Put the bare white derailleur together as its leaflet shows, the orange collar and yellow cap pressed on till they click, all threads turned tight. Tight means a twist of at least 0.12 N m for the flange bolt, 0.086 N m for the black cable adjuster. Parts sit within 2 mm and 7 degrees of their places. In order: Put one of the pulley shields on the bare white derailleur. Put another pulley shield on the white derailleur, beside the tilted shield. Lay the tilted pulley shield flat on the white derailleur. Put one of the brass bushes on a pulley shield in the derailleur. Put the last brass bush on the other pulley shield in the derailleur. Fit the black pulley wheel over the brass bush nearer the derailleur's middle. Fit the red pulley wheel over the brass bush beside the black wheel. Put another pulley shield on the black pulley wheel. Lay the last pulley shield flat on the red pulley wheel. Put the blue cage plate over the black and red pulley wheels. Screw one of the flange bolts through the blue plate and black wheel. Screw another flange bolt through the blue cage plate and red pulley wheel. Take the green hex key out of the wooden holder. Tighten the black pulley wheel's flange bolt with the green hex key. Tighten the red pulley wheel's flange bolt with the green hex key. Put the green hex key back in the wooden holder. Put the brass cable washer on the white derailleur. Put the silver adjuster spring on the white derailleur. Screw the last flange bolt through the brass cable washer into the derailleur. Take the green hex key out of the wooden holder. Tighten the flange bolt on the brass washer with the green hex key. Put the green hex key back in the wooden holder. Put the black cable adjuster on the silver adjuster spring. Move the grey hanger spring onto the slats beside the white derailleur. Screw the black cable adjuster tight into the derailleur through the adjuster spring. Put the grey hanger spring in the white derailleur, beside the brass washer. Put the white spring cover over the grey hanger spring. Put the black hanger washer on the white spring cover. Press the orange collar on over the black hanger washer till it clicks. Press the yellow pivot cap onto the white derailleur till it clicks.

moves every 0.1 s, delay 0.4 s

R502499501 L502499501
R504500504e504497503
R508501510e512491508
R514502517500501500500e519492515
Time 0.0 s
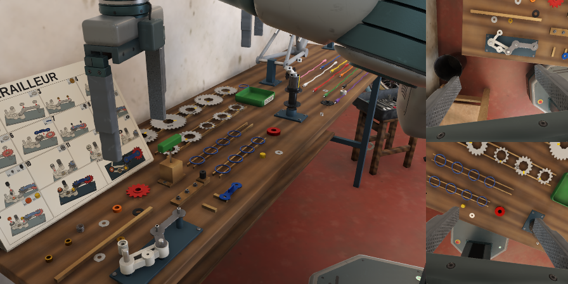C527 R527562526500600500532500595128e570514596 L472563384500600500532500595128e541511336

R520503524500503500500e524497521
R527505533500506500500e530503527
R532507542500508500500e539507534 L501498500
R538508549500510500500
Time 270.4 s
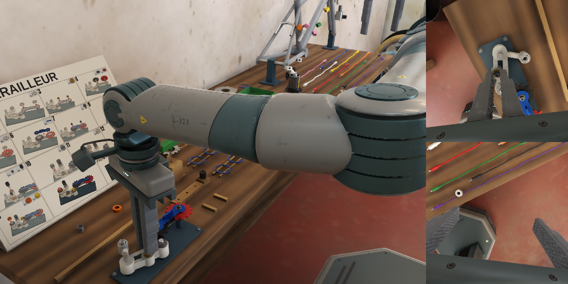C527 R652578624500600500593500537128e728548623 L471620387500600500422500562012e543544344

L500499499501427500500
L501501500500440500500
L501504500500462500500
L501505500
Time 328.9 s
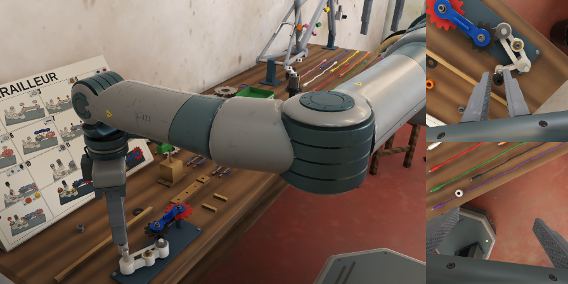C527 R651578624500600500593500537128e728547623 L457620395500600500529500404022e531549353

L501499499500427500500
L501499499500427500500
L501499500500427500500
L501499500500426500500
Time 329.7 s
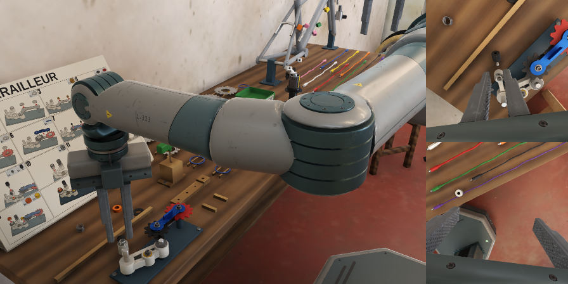C527 R652578624500600500593500537128e728547623 L457620395500600500588500548022e531549353

L501499500500426500500
L501499500500426500500
L501499500500427500500
L501499499500427500500
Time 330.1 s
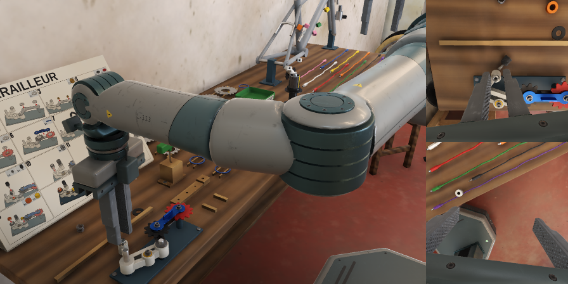C527 R652578624500600500593500537128e728547623 L457620395500600500533500594022e531550353

L501499499500427500500
L501499499500427501500
L501499500500427501500
L501499500500426501500e499497499
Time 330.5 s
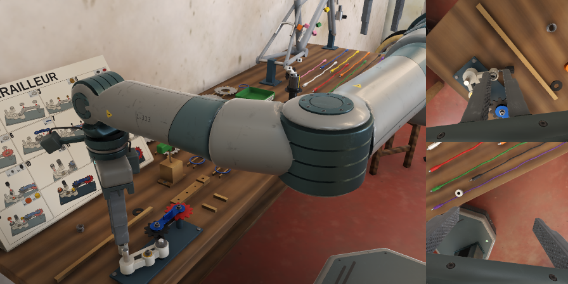C527 R652578624500600500593500537128e728547623 L457620395500600500443500582022e531550353

L501499500501426500500
L500499500501426500500
L501498499501431500500
L503496498500450500500
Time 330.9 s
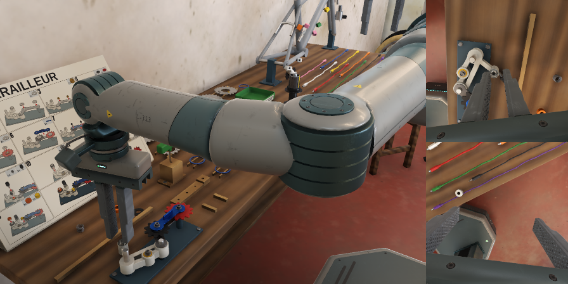C527 R652578624500600500593500537128e728547623 L457620395500600499403500523022e531550353

L504493496
L504494496
hold
hold
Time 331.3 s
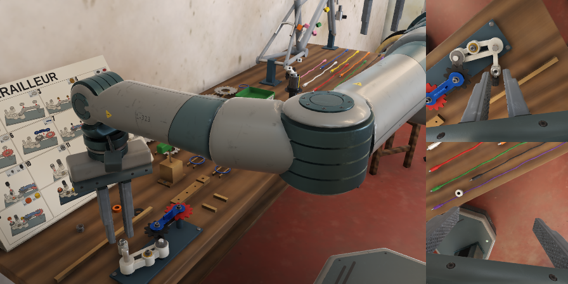C527 R651578624500600500593500537128e729547623 L457620395500600500420500440022e532549353

L501498500500500500478
hold
hold
hold
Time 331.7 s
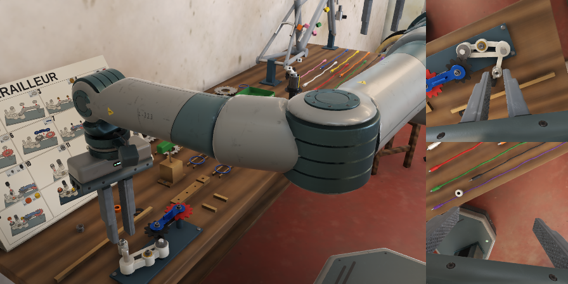C527 R652578624500600500593500537128e729547623 L458619394500600500426500433022e532548353

L501499499500503501500
L501499499500523500500
L501499499500545500500
L501499500500563500500
L501499500500571500500
